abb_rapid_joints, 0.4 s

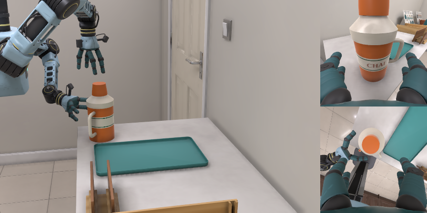R joints 143 26 -119 113 133 -74 139, 371 -65 323, 1 0 -100, 32 -95 0, 112, tips 19 -66 131, 19 66 131, -19 65 131, -19 -66 131. L joints 71 49 -131 130 -60 -49 -152, 363 10 114, 63 -75 -21, -77 -64 0, 112, tips 18 76 125, 19 -75 125, -19 -76 126, -19 76 125. Torso joints 701. Base. Camera 72 -1599 663, 35 88 -31, 93 -37 0
T_ROB_R: MoveAbsJ [143.2,26.1,-119.4,113.0,133.3,-73.9,139.4], vmax, fine, tool0;
T_ROB_R: g_MoveTo 111.7;
T_ROB_R: Set_thumb [19.1,-65.6,131.1];
T_ROB_R: Set_index [18.6,65.5,131.1];
T_ROB_R: Set_middle [-18.6,65.5,131.1];
T_ROB_R: Set_ring [-18.6,-65.9,130.9];
T_ROB_L: MoveAbsJ [71.3,49.0,-131.5,129.9,-60.2,-49.2,-152.0], vmax, fine, tool0;
T_ROB_L: g_MoveTo 111.7;
T_ROB_L: Set_thumb [18.3,75.9,125.4];
T_ROB_L: Set_index [18.6,-75.3,125.2];
T_ROB_L: Set_middle [-18.6,-75.6,125.7];
T_ROB_L: Set_ring [-18.6,75.7,125.3];
Set_torso [701.2];
Set_base [0.0,0.0,0.0];

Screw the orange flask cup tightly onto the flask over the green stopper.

T_ROB_R: MoveAbsJ [145.0,28.4,-119.1,116.0,134.2,-74.9,140.0], vmax, fine, tool0;
T_ROB_R: Set_thumb [19.0,-65.6,131.2];
T_ROB_R: Set_index [18.6,66.3,131.1];
T_ROB_R: Set_middle [-18.6,65.6,131.1];
T_ROB_R: Set_ring [-18.6,-67.0,131.0];
T_ROB_L: MoveAbsJ [67.3,61.2,-129.2,136.6,-66.8,-43.5,-154.0], vmax, fine, tool0;
T_ROB_L: Set_thumb [18.3,75.8,125.5];
T_ROB_L: Set_index [18.6,-75.3,125.1];
T_ROB_L: Set_middle [-18.6,-75.9,125.4];
T_ROB_L: Set_ring [-18.6,76.1,125.1];
Set_base [-0.1,0.1,0.0];
